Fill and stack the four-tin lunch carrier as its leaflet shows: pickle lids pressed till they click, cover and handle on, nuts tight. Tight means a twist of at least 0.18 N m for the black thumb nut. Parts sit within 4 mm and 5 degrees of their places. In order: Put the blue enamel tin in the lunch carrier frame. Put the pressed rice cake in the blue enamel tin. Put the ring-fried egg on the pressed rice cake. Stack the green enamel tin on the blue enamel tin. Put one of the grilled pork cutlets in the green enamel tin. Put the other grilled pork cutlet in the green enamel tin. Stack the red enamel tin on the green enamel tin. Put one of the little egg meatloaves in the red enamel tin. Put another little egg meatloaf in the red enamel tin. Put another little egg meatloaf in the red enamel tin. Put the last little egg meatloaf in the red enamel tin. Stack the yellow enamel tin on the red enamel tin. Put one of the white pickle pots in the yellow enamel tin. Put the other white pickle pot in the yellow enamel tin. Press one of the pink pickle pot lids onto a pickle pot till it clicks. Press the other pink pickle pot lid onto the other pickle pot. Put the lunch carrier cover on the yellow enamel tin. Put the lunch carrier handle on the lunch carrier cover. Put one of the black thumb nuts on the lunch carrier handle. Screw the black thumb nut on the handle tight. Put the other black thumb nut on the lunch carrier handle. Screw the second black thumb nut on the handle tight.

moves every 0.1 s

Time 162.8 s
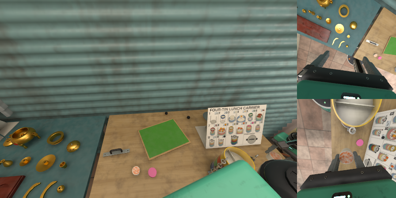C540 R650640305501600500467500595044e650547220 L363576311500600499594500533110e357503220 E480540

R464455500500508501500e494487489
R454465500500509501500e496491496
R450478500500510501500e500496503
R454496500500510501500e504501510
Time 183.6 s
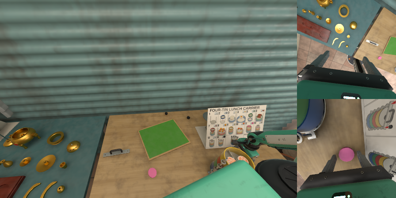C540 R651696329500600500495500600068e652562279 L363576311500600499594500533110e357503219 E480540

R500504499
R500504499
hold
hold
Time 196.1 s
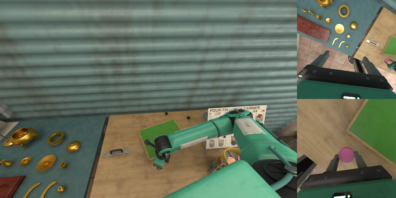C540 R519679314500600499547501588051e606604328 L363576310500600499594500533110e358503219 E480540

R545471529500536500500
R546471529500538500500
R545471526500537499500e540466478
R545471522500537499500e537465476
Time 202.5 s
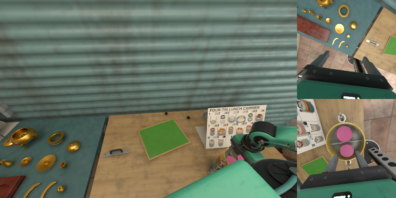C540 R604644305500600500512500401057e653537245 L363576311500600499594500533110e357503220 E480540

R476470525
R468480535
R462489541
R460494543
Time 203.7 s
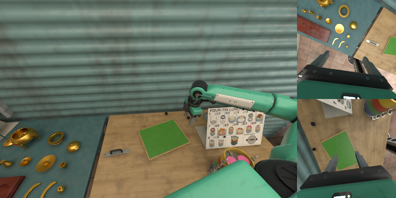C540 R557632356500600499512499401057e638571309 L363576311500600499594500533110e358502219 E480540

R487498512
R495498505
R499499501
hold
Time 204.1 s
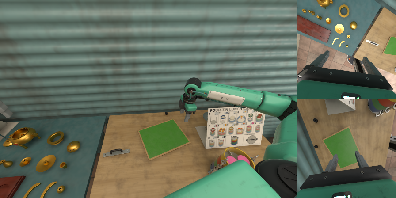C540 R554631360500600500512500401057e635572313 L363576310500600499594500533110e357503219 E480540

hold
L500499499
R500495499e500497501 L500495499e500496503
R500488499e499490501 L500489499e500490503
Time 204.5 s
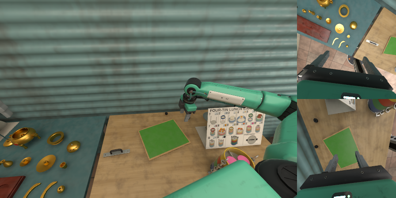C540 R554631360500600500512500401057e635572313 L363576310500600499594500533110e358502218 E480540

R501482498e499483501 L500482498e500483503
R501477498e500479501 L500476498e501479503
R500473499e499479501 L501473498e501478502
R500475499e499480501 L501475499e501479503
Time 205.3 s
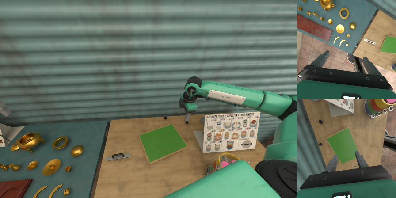C540 R554630360500600500512500401057e635572313 L363574310500600499594500533110e358502218 E480540

R500478498e499480501 L500479498e500479503
R500478498e499479501 L500478499e500479504
R500481499e499480501 L500481499e500480504
R500487499e499483501 L500487499e499483504
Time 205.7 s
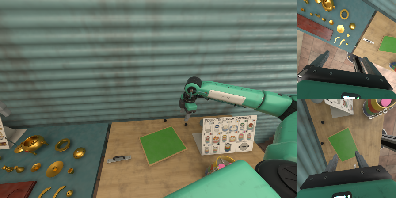C540 R554630360500600500512500401057e635572313 L363575311500600499594500533110e358502218 E480540

R500495499 Le500491504
hold
hold
hold
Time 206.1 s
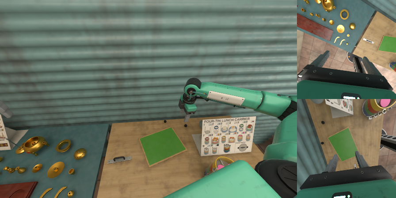C540 R554631360500600500512500401057e635572313 L363576311500600499594500533110e358502219 E480540

L501498498
hold
B498496502
B495489504
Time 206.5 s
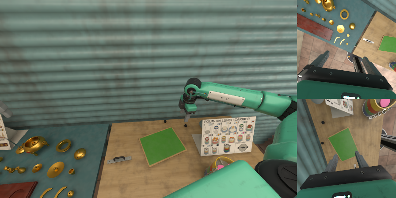C540 R554631360500600500512500401057e635572313 L363576310500600499594500533110e358502219 E480540

B492481506
B489473508
B487467511
B484460513
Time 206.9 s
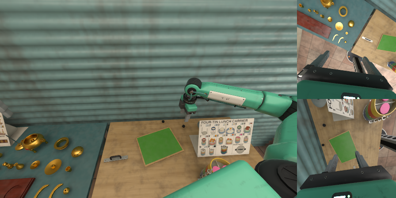C540 R554631360500600500512500401057e636572313 L364576310500600499594500533110e359502218 E480540

B481454515
B479449517
B478444519
R502499499 B476440520
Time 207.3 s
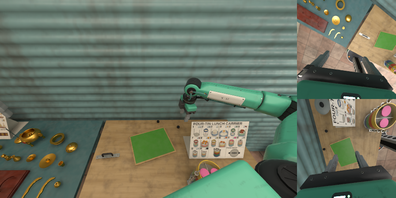C540 R554631360501600500512500401057e636572313 L363576310500600499594500533110e359502219 E480540

B475439520
B475437520
B475437521
B475437521
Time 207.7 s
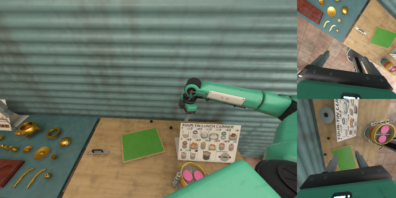C540 R554631360500600500512500401057e634572313 L363576311500600499594500533110e357502219 E480540

B475437520
B476439520
B477444519
B479448517
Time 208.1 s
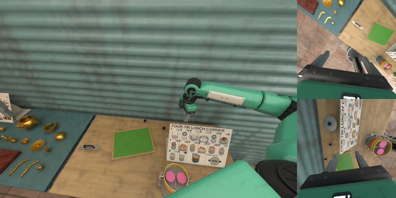C540 R553631360500600500512500401057e634572313 L363576311500600499594500533110e357502219 E480540

B481454515
B483459514
B486466511
B489472509
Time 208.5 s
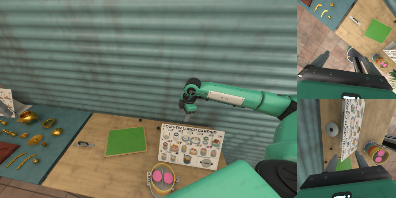C540 R553631360500600500512500401057e634572313 L363576311500600499594500533110e357502219 E480540

B492480507
L498500498 B495487504
hold
hold
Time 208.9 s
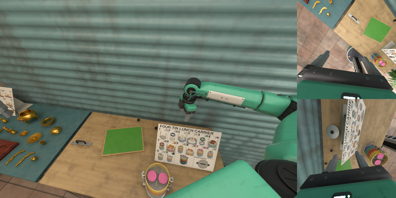C540 R553631360500600500512500401057e633572313 L363576311500600499594501533110e356503219 E480540

hold
hold
hold
hold
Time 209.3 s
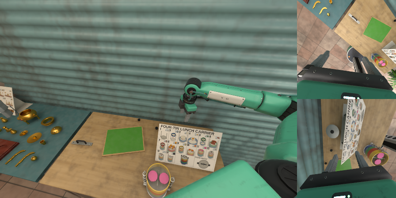C540 R554631360500600500512500401057e635572313 L363576310500600499594500533110e358502219 E480540

hold
hold
hold
hold
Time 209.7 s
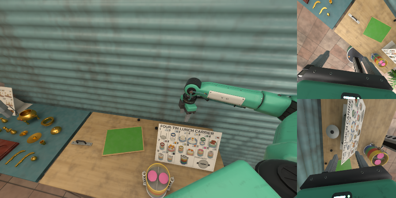C540 R554631360500600500512500401057e635572313 L363576310500600499594500533110e358502219 E480540

R502505502500499500500
R505512507500497501500
R508523515499495503500
R510534522498493504500
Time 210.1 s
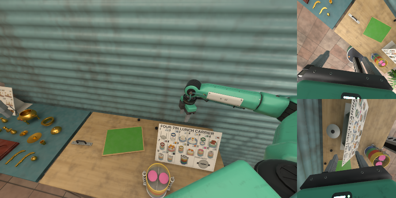C540 R556637364498600499516499401057e635574313 L363576310500600499594500533110e358502219 E480540

R513543528499491504500
R514547531499491504500
R514548531499491504500
R514549530500490505500
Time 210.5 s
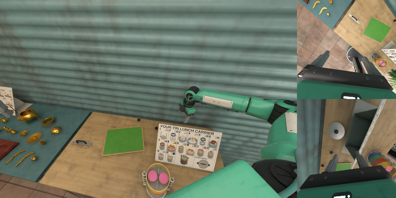C540 R561658377493600495529497404057e631580316 L363576310500600499594500533110e358502218 E480540

R513550528500491505500
R512552525500492504500
R510555522500493503500e476524514
R507556518500495502500
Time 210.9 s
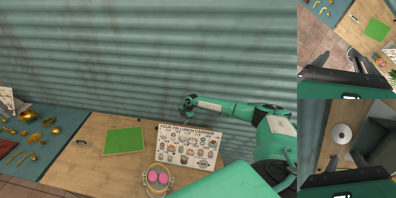C540 R567681388487599492541498409057e622590321 L363576310500600499594500533110e357502218 E480540

R505557514501496502500
R504557509501497502500
R503555505501498501500
R501549503501499500495
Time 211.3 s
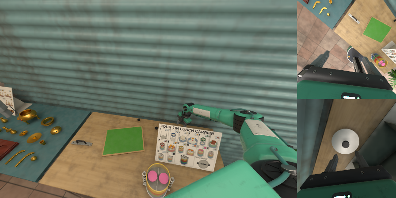C540 R569707393485598491546499411057e610604324 L363576310500600499594500533110e358502218 E480540

R500535501
R500521499
R500509499
hold
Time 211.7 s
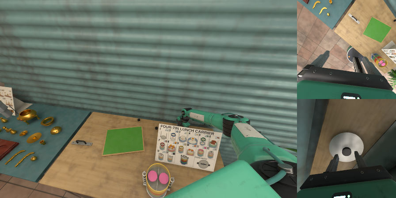C540 R569718393485598492546500411052e603610325 L363576310500600499594500533110e358502218 E480540

hold
hold
hold
R500500499
R500502499
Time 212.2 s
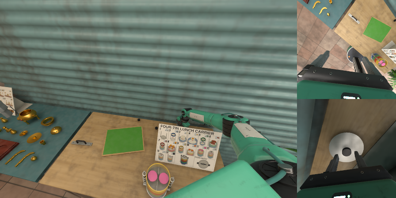C540 R569718393485599492546500411052e603610325 L363576310500600499594500533110e358502218 E480540

R499504498501499500500
R499504498
R500504499
R500504499
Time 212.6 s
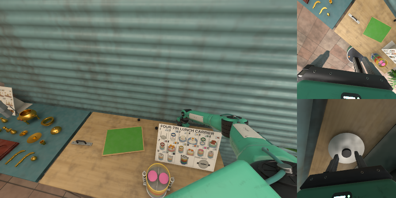C540 R569721393485599492547500411052e602612325 L363576310500600499594500533110e358502218 E480540

R500505499
R500504499
R500504499
R500504499
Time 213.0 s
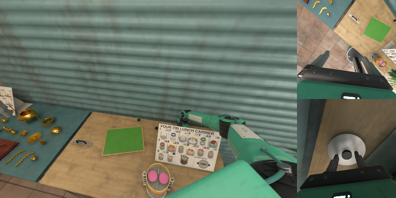C540 R569723393485599492547500411052e600613325 L363576310500600499594500533110e358502218 E480540

R500502498
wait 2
R500499499
hold
R500499499
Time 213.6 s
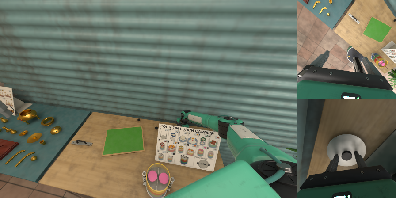C540 R569724393485599492547500412052e599614325 L363576310500600499594500533110e358502218 E480540

hold
hold
hold
R501498499
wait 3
R500499499500500500467
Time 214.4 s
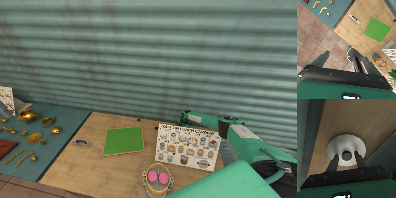C540 R569724393485599492547500412052e599614325 L363576310500600499594500533110e358502218 E480540

hold
hold
hold
R500496498
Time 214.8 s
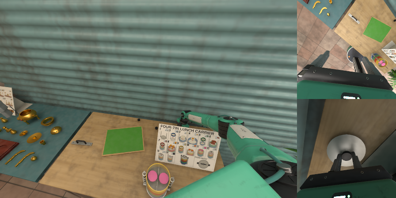C540 R569724393485599492547500412032e599614325 L363576310500600499594500533110e358502218 E480540

R500489498
R500477499
R501463499
R500451498
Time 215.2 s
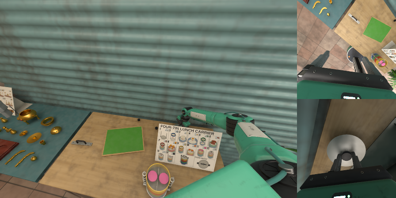C541 R569712393485599493547500412032e606608324 L363576310500600499594500533110e358502218 E480540

R499443497
R498439496
R498439495499500501500
R497439493
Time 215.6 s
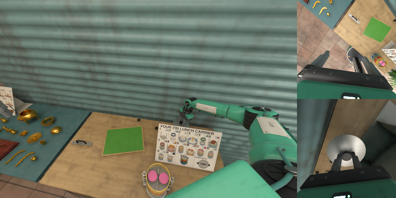C540 R568686392485599493547501411032e619594322 L363576310500600499594500533110e358502218 E480540

R495438491
R494439488500499500500
R492440485e515475494
R489442480499498501500e513477494
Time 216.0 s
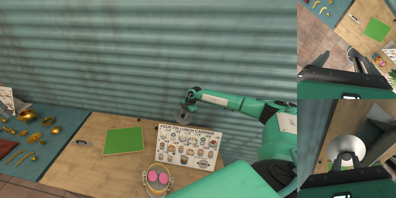C540 R565660386485599493547501412032e628582318 L363576310500600499594500533110e358502218 E480540

R485447473499498501500e512482492
R480455465499497500500e510487492
R475469457500497500500e508490493
R472481451500496500500
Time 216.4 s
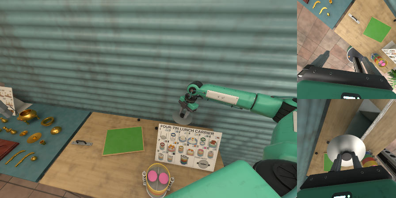C540 R556643370486599493551501414032e634576314 L363576310500600499594500533110e358502218 E480540

R471491447499496500500
R469496446499496501500
R469498446499496501500
R470498446499496500500
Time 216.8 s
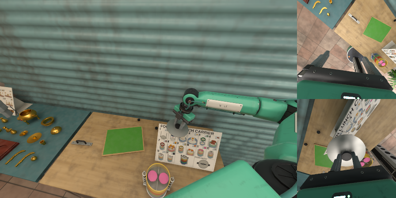C540 R543642347486599491556501417032e635576312 L363576310500600499594500533110e358502219 E480540

R470497447500496500500
R470497446500496500500
R470498446499496500500e484511516
R470499446499496501500e479512519
